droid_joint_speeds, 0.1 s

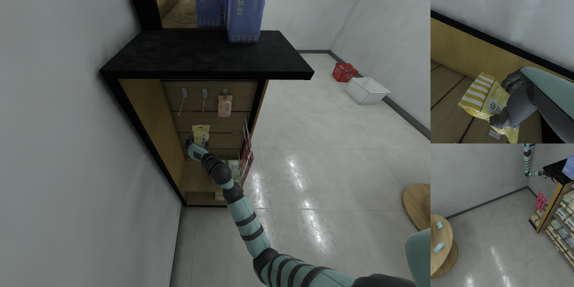R joints 62 3 117 -8 -43 -76, 279 -509 365, -6 -96 -28, 100 -6 0, 55, tips 15 10 125, 24 82 126, 5 79 126, -13 76 122, -34 74 109. Torso joints 358. Base. Head -90 52. Camera 200 -75 917, 0 -62 -79, -100 0 0

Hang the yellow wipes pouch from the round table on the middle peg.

[0.11, 0.26, -0.38, -0.03, 0.07, 0.02, 0.58, 0.000, 0.000, 0.000, 0.000, 0.000, 0.000, 0.000, 0.000, 0.000, 0.000, 0.000, 0.000, 0.000, 0.000, 0.000, 0.000, 0.000, 0.000, 0.00, 0.00, 0.00]
